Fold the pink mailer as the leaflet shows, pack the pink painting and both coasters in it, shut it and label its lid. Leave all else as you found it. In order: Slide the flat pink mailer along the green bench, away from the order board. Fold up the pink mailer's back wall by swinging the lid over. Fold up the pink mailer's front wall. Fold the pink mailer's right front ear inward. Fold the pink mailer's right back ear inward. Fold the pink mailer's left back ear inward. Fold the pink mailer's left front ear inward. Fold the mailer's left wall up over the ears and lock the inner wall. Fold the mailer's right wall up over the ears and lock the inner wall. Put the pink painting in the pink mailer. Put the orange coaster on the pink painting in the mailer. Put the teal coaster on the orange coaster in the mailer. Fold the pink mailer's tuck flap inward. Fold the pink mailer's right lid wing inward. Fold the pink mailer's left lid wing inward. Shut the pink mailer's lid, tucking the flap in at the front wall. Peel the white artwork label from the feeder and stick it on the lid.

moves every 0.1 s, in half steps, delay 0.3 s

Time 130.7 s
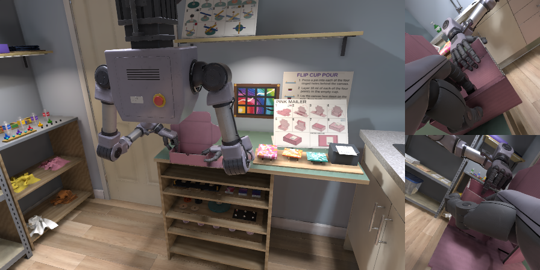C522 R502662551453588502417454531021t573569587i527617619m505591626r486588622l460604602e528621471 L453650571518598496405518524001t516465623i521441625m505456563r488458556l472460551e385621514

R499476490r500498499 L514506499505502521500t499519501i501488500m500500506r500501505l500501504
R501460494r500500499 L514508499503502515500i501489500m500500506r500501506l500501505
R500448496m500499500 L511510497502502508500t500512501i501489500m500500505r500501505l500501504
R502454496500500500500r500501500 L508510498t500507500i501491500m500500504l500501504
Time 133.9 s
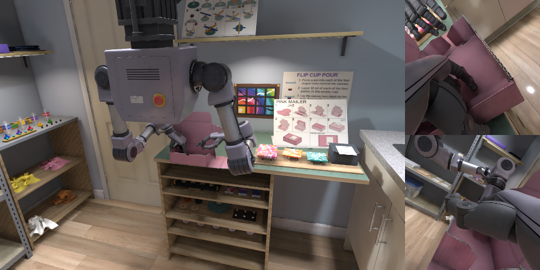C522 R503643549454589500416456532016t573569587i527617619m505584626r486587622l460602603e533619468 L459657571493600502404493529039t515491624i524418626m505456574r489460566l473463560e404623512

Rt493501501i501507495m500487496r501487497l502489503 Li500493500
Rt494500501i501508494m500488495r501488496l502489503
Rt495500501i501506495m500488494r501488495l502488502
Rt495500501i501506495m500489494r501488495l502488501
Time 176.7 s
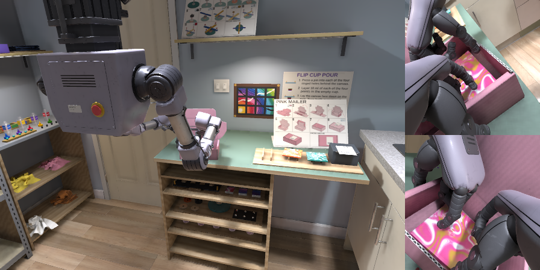C522 R489648577500600500490500599060t518498625i520532578m505615625r489540566l473538559e488617475 L468654582502600494402504522039t515491624i524417626m505456574r489460566l473463560e396598532

R500496500m500502498
R500480500t500498499m500504498 L496510498503500504500
R500462500t500498499m500505499 L496514498502500505500
R500452500t500499499m500504499
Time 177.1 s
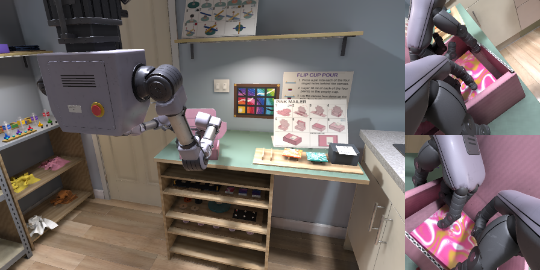C522 R489648577500600500490500599060t518498625i520532578m505613624r489540566l473538559e488617475 L468654582502600494402503522039t515491624i524417626m505456574r489460566l473463560e396598532

R500456500m500502500 L495514497
R500472500t500501500m500500501 Li500499500
Rm500499501
Rm500498501 L495514497502500505500
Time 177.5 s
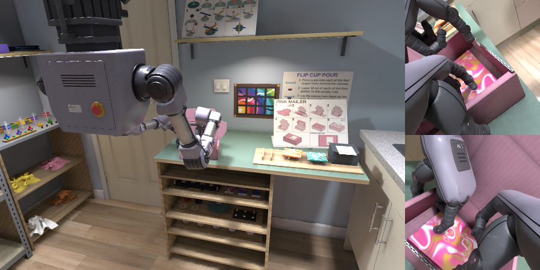C522 R489640577500600500490500599062t518497624i520532578m505616623r489540566l473538559e489616476 L468654582501600494402502522039t515491624i524417626m505456574r489460566l473463560e396598532

Rm500499500
hold
L498500499500500500500
Li500501500
hold
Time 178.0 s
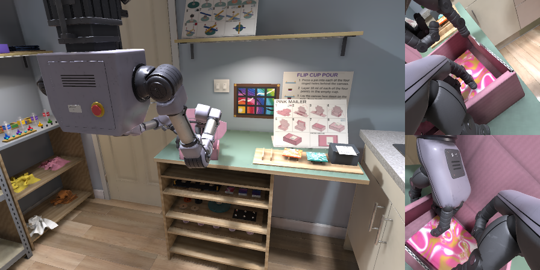C522 R489638577500600500490500599060t518498624i520532578m505614624r489540566l473538559e490616477 L468654582501600494402502522040t515491624i524416625m505456574r489460566l473463560e396598531

hold
hold
L500508500501500503500
L500514500502498505500
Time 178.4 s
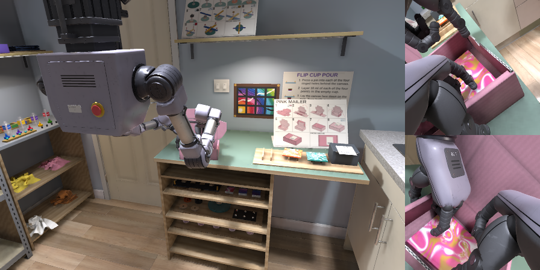C522 R489638577500600500490500599061t518498624i520532578m505615624r489540566l473538559e490616477 L468654582501600494402503522039t515491624i524417625m505456574r489460566l473463560e396599531

L498514499
hold
L495514497500500504500i500499501
R498500499
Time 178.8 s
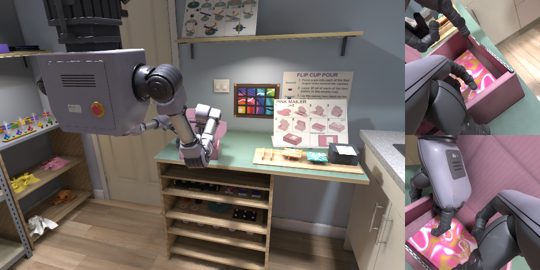C522 R489638577500600500490500599061t518498624i520532578m505615624r489540566l473538559e490616477 L468654582500600495402501522039t515491624i524417625m505456574r489460566l473463560e396598532

L496514498
Li500499501
hold
R496500498
hold
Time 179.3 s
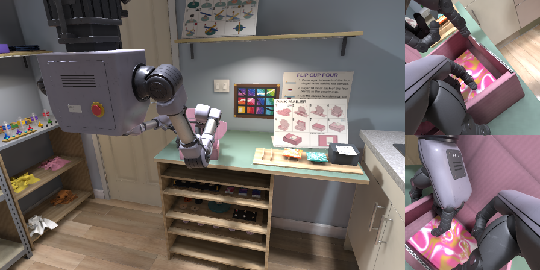C522 R489638577500600500490500599061t518498624i520532578m505615624r489540566l473538559e489616477 L468654582500600494402502522039t515491624i524417625m505456574r489460566l473463560e396598532

hold
Li500498501
hold
R507496490500502500500 L495504497
R521486477 L496484498i500497500
R540486469500502500500 L498454499501498503500
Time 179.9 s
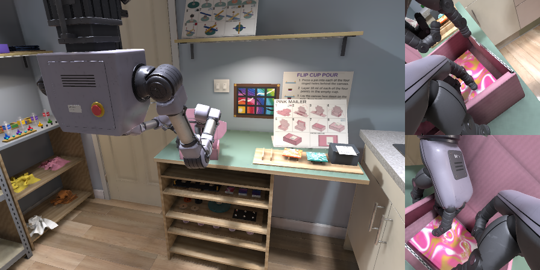C522 R489638577500600500490500599061t518498624i520532578m505615624r489540566l473538559e489616477 L468654582501600494402502522039t515491624i524417626m505456574r489460566l473463560e396598532

R556494473500504500500 L496420503i500501499
R564502478500504500500 L479416500
R569506483500504500500 L455426498500500500500
R568506487500506500500 L432446488498498495500
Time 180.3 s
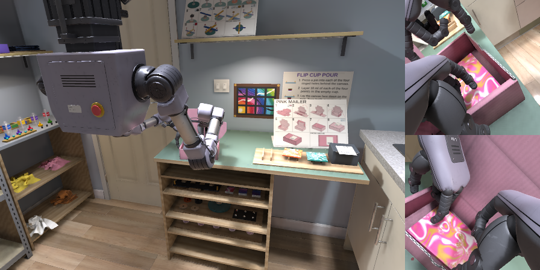C522 R495636572500600500492500600061t518498624i520532578m505615624r489540566l473538559e494615474 L467647582499600495402500521040t515491624i524415626m505456574r489460566l473463560e397599531

R568506492500508500500 L415464472499496490500
R567506493498508499500 L408482459498496487500
R570504497498508499500 L406484456499496486500
R568504501500508500500 L408484456499496486500
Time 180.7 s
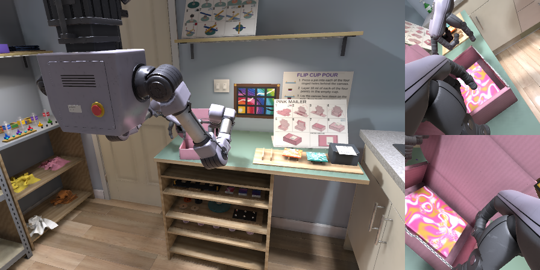C522 R509637569500600500496500600061t518498624i520532578m505615624r489540566l473538559e507611468 L457633581502600495402503520039t515491624i524416626m505456574r489460566l473463560e393603527

R568504501500510500500 L408484456499496486500
R570504502500512500500 L407484454500496487500
R572504503501512498500 L408482452500496487500
R570504502501512498500 L410480451500496488500
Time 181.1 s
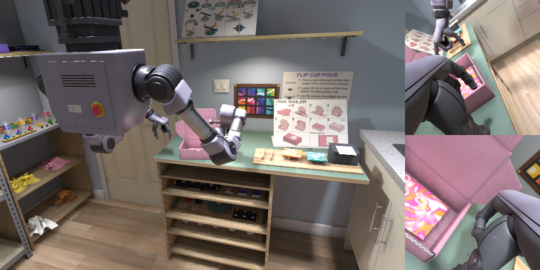C522 R524638568500600499502501600061t518498624i520532578m505615624r489540566l473538559e515606467 L437629571513599496402514516039t515491624i524416626m505456574r489460566l473463560e377614518

R570502502500512500500 L409480453500496488500
R571502504500514500500 L408480452500494488500
R571502504501514498500 L411478449500494488500
R567502502501512498500 L414476449499496490500
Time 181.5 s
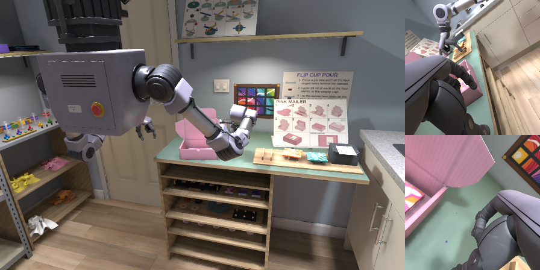C522 R539638569500600499511501599061t518498624i520532578m505615624r489540566l473538559e521602467 L419624561522597498403522513039t515491624i524416626m505456574r489460566l473463560e355619509

R572500503501512498500 L412474448499496490500
R566502504501512498500 L417474452498498492500
R563502502501512498500 L421474452497498494500
R554500502501512498500 L435478460496498495500
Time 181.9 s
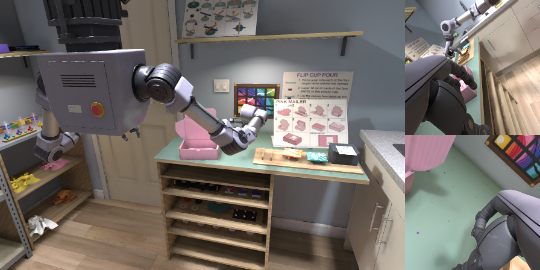C522 R555639569499600500520500598061t518498624i520532578m505615624r489540566l473538559e526597470 L400619551530595499405530510039t515491624i524416626m505456574r489460566l473463560e324613500

R531500501 L462488477
hold
hold
hold
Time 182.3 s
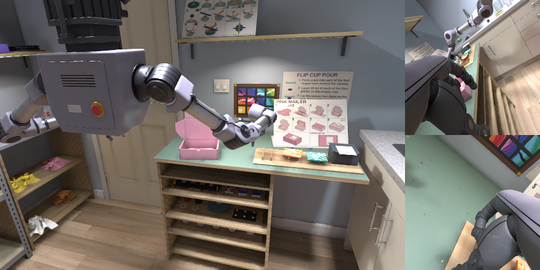C522 R567639570500600500528500596061t518498624i520532578m505615624r489540566l473538559e529593473 L385614541533594498406533508039t515491624i524416626m505456574r489460566l473463560e291586495

hold
hold
R501500503
hold
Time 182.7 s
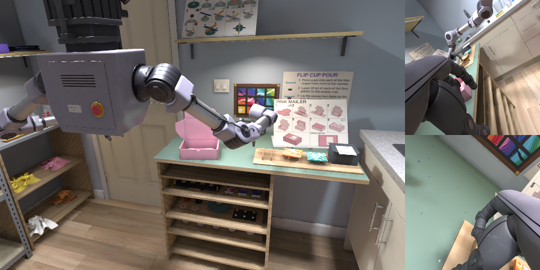C522 R567639570500600500528500596061t518498624i520532578m505615624r489540566l473538559e529592473 L385614541534594498406534508039t515491624i524416626m505456574r489460566l473463560e288581495

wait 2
B500499500
B500491500
L500500500 B500478500
B500464500
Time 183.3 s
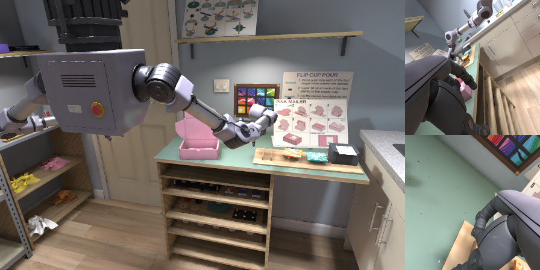C522 R568639570500600500528500596061t518498624i520532578m505615624r489540566l473538559e529592474 L385614541534594498406534507039t515491624i524416626m505456574r489460566l473463560e288581495

B500451500
R503498499 B500443500
B500439500
B499440500
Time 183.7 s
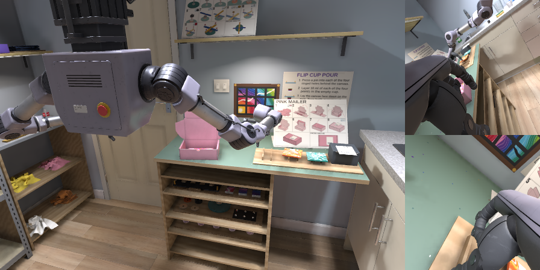C522 R575639568500600500528500596061t518498624i520532578m505615624r489540566l473538559e537592471 L392614539534594498406534507039t515491624i524416626m505456574r489460566l473463560e295581493

B499444500
R500500500 B500453500
B500463500
B500477500
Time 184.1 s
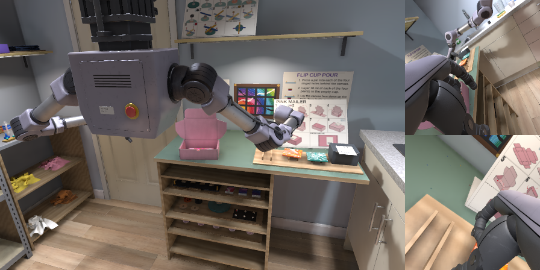C522 R600639561500600500528500596061t518498624i520532578m505615624r489540566l473538559e561592464 L417614531534594498406534507039t515491624i524416626m505456574r489460566l473463560e320581485

hold
hold
hold
hold
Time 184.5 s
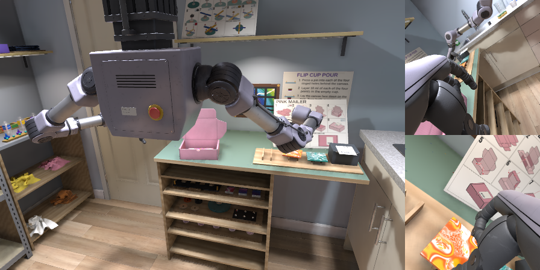C522 R616638556500600500528500596061t518498624i520532578m505615624r489540566l473538559e577592459 L433614526534594498406534508039t515491624i524416626m505456574r489460566l473463560e336581481

hold
hold
hold
Rt500498501
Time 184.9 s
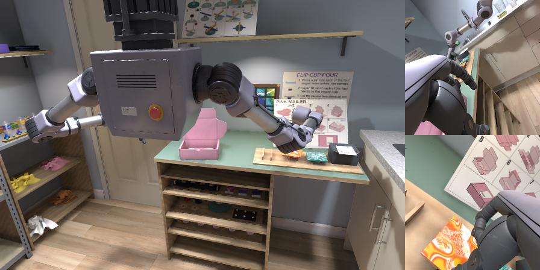C522 R615639556500600500528500596061t518498624i520532578m505615624r489540566l473538559e577592459 L433614527534594498406534507039t515491624i524416626m505456574r489460566l473463560e335581481

hold
Rt500496500
Rt499492498
Rt499491498
Rt499492498
Rt499495498
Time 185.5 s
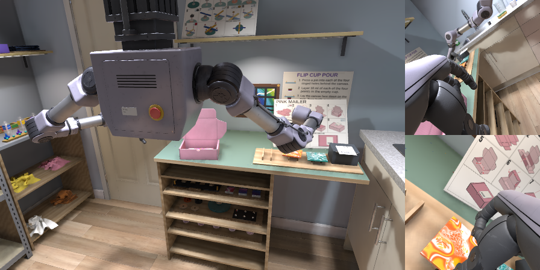C522 R615639556500600500528500596063t517495625i520532578m505615624r489540566l473538559e577592459 L433614527534594498406534507039t515491624i524416626m505456574r489460566l473463560e335581481

hold
hold
hold
Rt500501501
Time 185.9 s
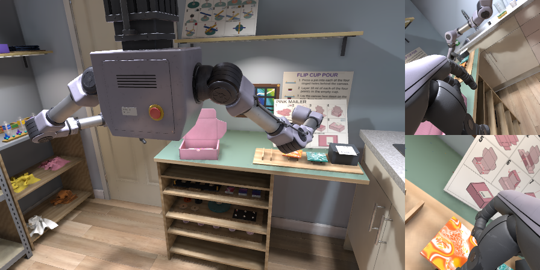C522 R615639556500600500528500596073t516485622i520532578m505615624r489540566l473538559e577592459 L433614527534594498406534507039t515491624i524416626m505456574r489460566l473463560e336581481

hold
R500504500t500500501
R500528500500502500500t500499500
R500552500
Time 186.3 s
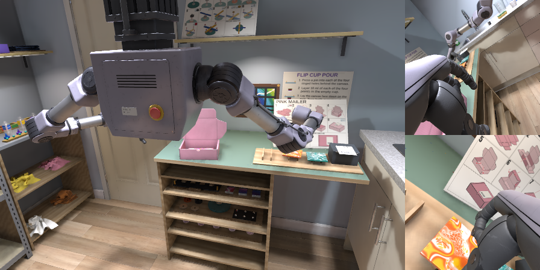C522 R615639556500600500528500596074t516484622i520532578m505615624r489540566l473538559e577592459 L433614527534594498406534507039t515491624i524416626m505456574r489460566l473463560e336581481

R499554497
R501540498
R500526500
R500522500
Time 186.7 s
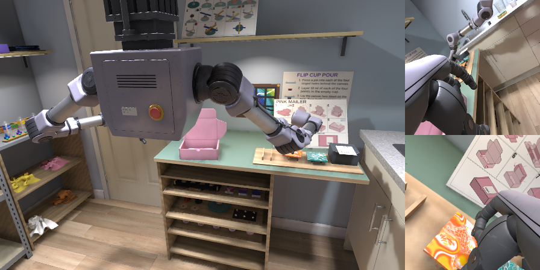C522 R615646556500600500529500596074t516484622i520532578m505615624r489540566l473538559e575594460 L433614527534594498406534507039t515491624i524416626m505456574r489460566l473463560e336581481

R500512500
R500504500
hold
hold
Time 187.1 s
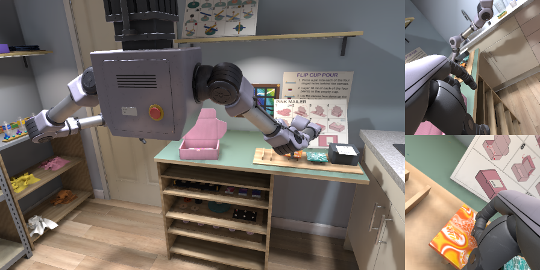C522 R615652556500600500529500596075t516484622i520532578m505615624r489540566l473538559e574595461 L433614527534594498406534507039t515491624i524416626m505456574r489460566l473463560e336581481

Rt501509502m500493501
Rt502515504m500491502
Rt502517504m500491502
Rt502516502m500491501
Rt502512501m500491501
Rt501512500
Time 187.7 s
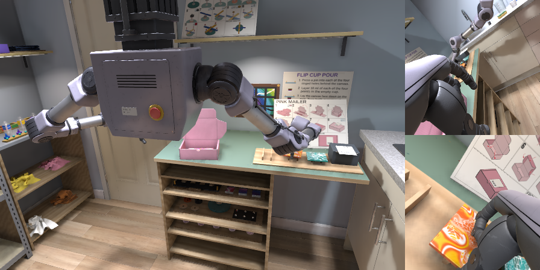C522 R615652556500600500529500596064t517492624i520532578m505609625r489540566l473538559e573595461 L433614527534594498406534507039t515491624i524416626m505456574r489460566l473463560e336581481

Rt501516500
Rt501519500
Rt501520499
Rt501520499
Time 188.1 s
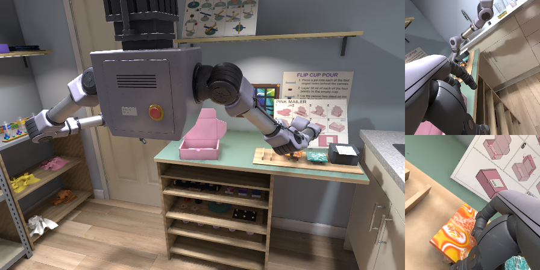C522 R615652556500600500529500596053t519501625i520532578m505606626r489540566l473538559e573595461 L433614527534594498406534507039t515491624i524416626m505456574r489460566l473463560e336581481

Rt501520499
hold
R500496500
R500480500
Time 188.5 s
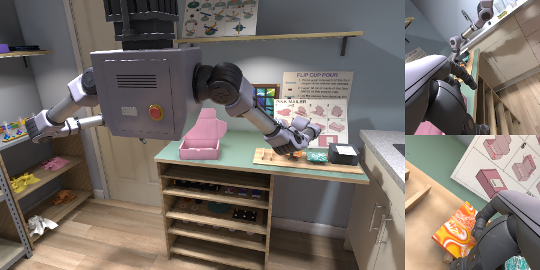C522 R615652556500600500529500596049t520507625i520532578m505611625r489540566l473538559e573595461 L433614527534594498406534507039t515491624i524416626m505456574r489460566l473463560e336581481

R499460502
R490446501500496500500
R474446502497490501500
R443458503497480501500
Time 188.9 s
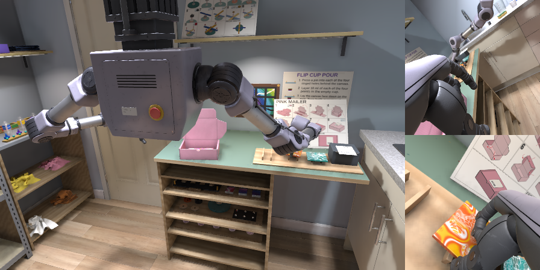C522 R615650555500600500529500596049t521508626i520532578m505612625r489540566l473538559e574595461 L433614527534594498406534507039t515491624i524416626m505456574r489460566l473463560e336581481

R418472503497472501500
R405482503497466501500
R403484506497464501500
R402486508497464501500
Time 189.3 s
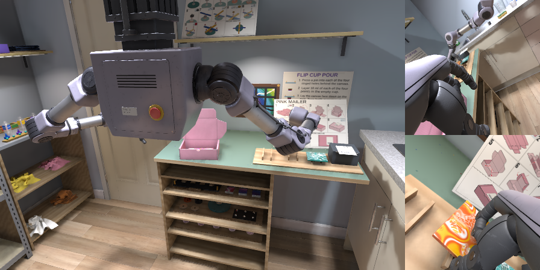C522 R609640556501600499522500598049t521508626i520532578m505612625r489540566l473538559e575594459 L433614527534594498406534507039t515491624i524416626m505456574r489460566l473463560e336581481

R404488509497464501500
R406488510499462502500
R407490511499464502500
R409492512499464502500
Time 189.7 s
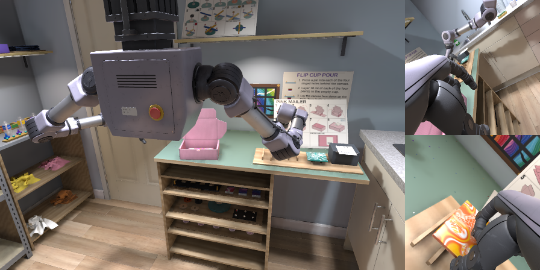C522 R589636557501600498497502600049t521508626i520532578m505612625r489540566l473538559e570599458 L433614527534594498406534507039t515491624i524416626m505456574r489460566l473463560e336581481

R408492514499464502500
R412494516501464503500
R410496515501462503500
R413498514501464503500
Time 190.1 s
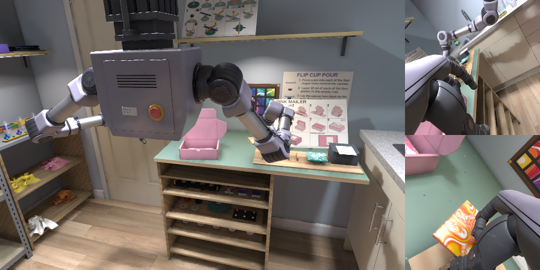C522 R569634559502600497470503595049t521508626i520532578m505612625r489540566l473538559e563604463 L433614527534594498406534508039t515491624i524416626m505456574r489460566l473463560e336581481

R414500515501464503500
R416502516501464503500
R418502517501464503500
R417502519501464503500
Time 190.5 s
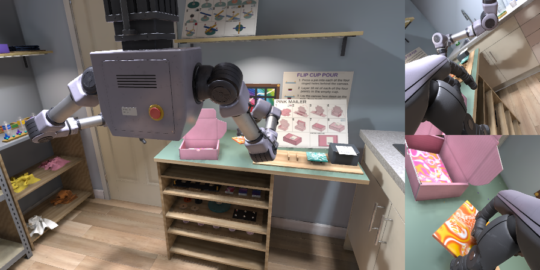C522 R550633562501600498445502584049t521508626i520532578m505612625r489540566l473538559e553607470 L433614527534594498406534507039t515491624i524416626m505456574r489460566l473463560e336581481

R416504520501464503500
R419506520501464503500
R421508519501464503500
R421508520501464503500
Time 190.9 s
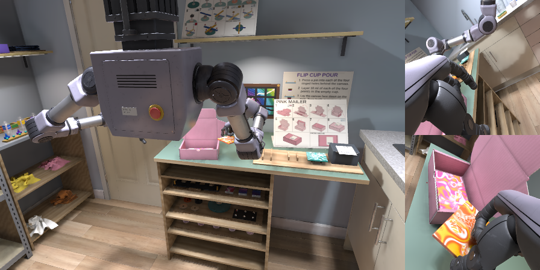C522 R531634566500600499424501565049t521508626i520532578m505612625r489540566l473538559e541608478 L433614527534594498406534507039t515491624i524416626m505456574r489460566l473463560e336581481

R421508523502464501500
R424508522500464500500
R424510522500464500500
R426510523501466498500
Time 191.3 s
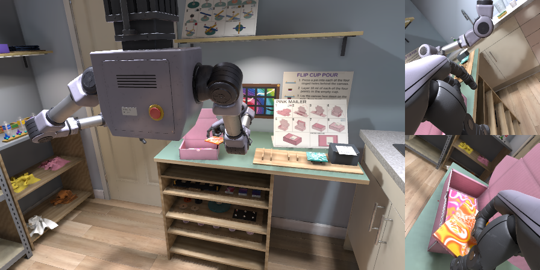C522 R514635570499600500410499543049t521508626i520532578m505612625r489540566l473538559e530605487 L433614527534594498406534507039t515491624i524416626m505456574r489460566l473463560e336581481

R432508520501468498500
R457504513500480500500
hold
R501500498502500501500
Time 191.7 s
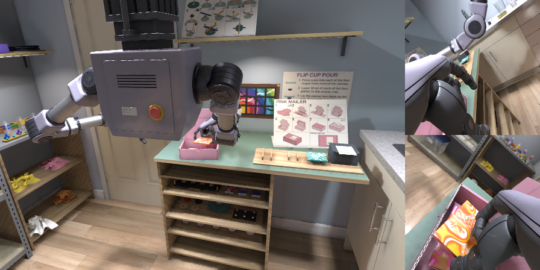C522 R498638575500600500402500517049t521508626i520532578m505612625r489540566l473538559e521598497 L433614527534594498406534507039t515491624i524416626m505456574r489460566l473463560e336581481

R501500498502500501500
R500500500
hold
R501502503
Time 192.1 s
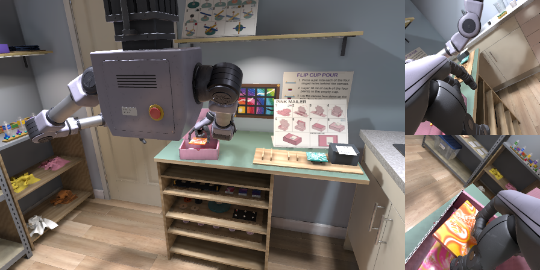C522 R492638577500600500400500508049t521508626i520532578m505612625r489540566l473538559e518595500 L433614527534594498406534507039t515491624i524416626m505456574r489460566l473463560e336581481

R502520508
R504536514
R503544511
R500542504
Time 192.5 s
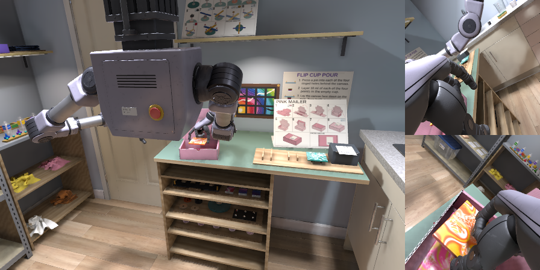C522 R492638577500600500400500508049t521508626i520532578m505612625r489540566l473538559e518595500 L433614527534594498406534507039t515491624i524416626m505456574r489460566l473463560e336581481

R499540502
R500536500
R500528500
R500520500
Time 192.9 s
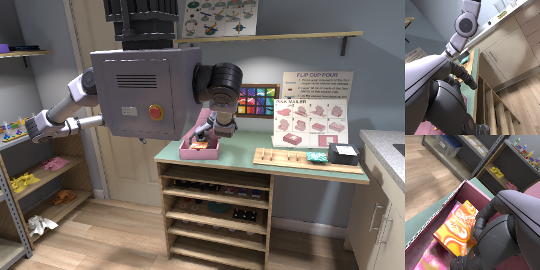C522 R492647579500600500400500508049t521508626i520532578m505612625r489540566l473538559e520593502 L433614527534594498406534507039t515491624i524416626m505456574r489460566l473463560e336581481

R500512500
hold
R499504497498500499500
Rt499513499
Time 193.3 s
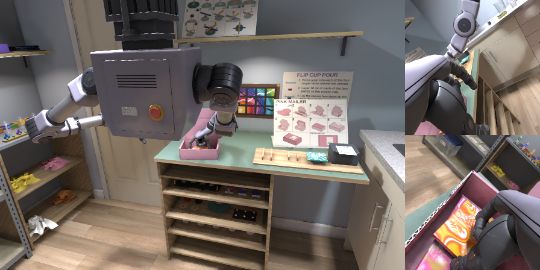C522 R492653579500600500400500508049t521508626i520532578m505612625r489540566l473538559e521591503 L433614527534594498406534507039t515491624i524416626m505456574r489460566l473463560e336581481

R499504497500500500500
hold
hold
Rt497493500m500502500
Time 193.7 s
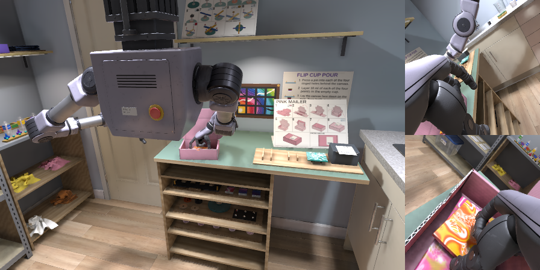C522 R492653579501600499400501508049t522509625i520532578m505612625r489540566l473538559e520591503 L433614527534594498406534507039t515491624i524416626m505456574r489460566l473463560e336581481

Rt498495501m500504499
Rm500505499
Rt498496500m500503499
R501504498t498493499m500499500
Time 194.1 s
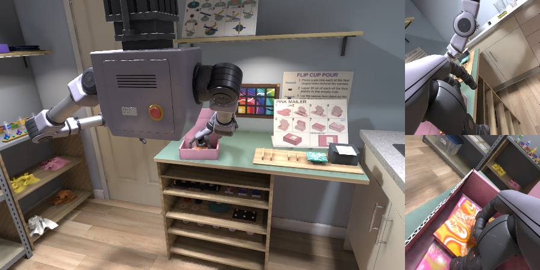C522 R492653579501600500400501508050t521507625i520532578m505612625r489540566l473538559e520591503 L433614527534594498406534507039t515491624i524416626m505456574r489460566l473463560e336581481

Rt497490499m500497501
Rt497490498
Rt497488497
Rt497483494m500499500
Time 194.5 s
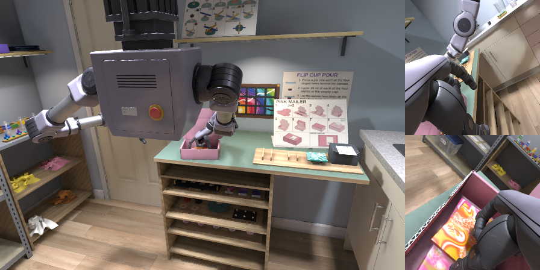C522 R492654579501600500400501508057t519502626i520532578m505616624r489540566l473538559e520591503 L433614527534594498406534507039t515491624i524416626m505456574r489460566l473463560e336581481

Rm500498500
Rt499496498m500497500
Rt500504502m500496501
R500498500t500506503m500496501
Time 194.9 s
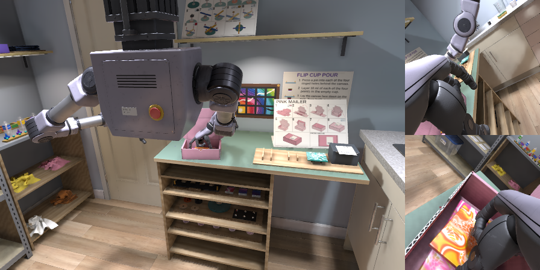C522 R492654579500600500400500508072t515487623i520532578m505615624r489540566l473538559e520591503 L433614527534594498406534507039t515491624i524416626m505456574r489460566l473463560e336581481

R500484500
R500468500t500501500m500498501
R499452502t500498499m500502500
R500440500t500497499m500504499
